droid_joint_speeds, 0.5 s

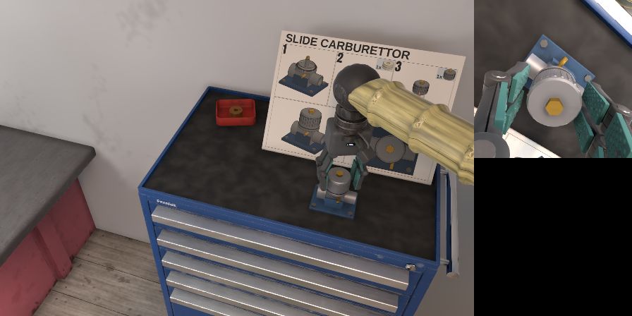R joints 132 47 51 95 -63 -84 -154, 766 -327 80, -1 0 -100, -17 99 0, 61. Torso joints 527. Base. Camera 67 -205 762, 73 11 -68, 13 -99 -1

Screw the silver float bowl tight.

[0.00, 0.00, 0.00, 0.00, 0.00, 0.00, -0.01, 0.85, 0.000, 0.000, 0.000, 0.000]
